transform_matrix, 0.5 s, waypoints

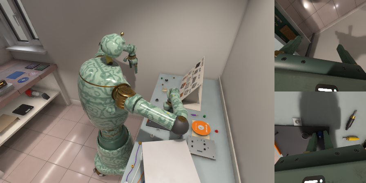R 407 -266 24, 0 1 -100, 86 -50 -1, 21. L 392 313 134, 1 0 -100, 0 100 0, 110. Base. Camera -106 -819 857, 33 70 -63, 89 -46 -5
right matrix: 0.504 0.864 -0.005 0.407 0.864 -0.504 0.005 -0.266 0.002 -0.007 -1.000 0.024; gripper: 0.021
left matrix: -1.000 0.000 0.009 0.392 0.000 1.000 0.002 0.313 -0.009 0.002 -1.000 0.134; gripper: 0.110
base: 0.000 0.000 0.000

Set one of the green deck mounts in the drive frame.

right matrix: 0.504 0.864 -0.003 0.407 0.864 -0.504 -0.003 -0.266 -0.004 -0.001 -1.000 0.055
left matrix: -1.000 -0.001 0.000 0.393 -0.001 1.000 0.001 0.312 0.000 0.001 -1.000 0.133
